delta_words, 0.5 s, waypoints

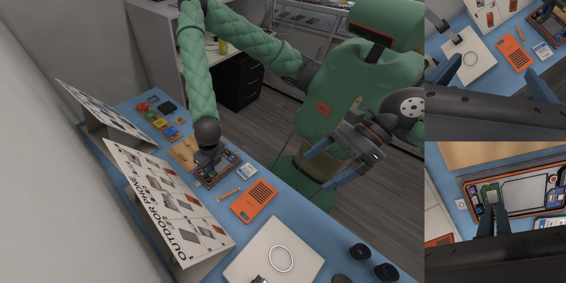R -30 618 403, 0 100 0, 72 0 70, 6. L 251 416 263, -65 73 -19, 6 29 95, 110. Base. Camera 1483, -3 75 66, 100 4 0

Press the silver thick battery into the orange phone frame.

R right 34 up 15 away 2 ccw 18 open 18 L right 0 tipaway 0
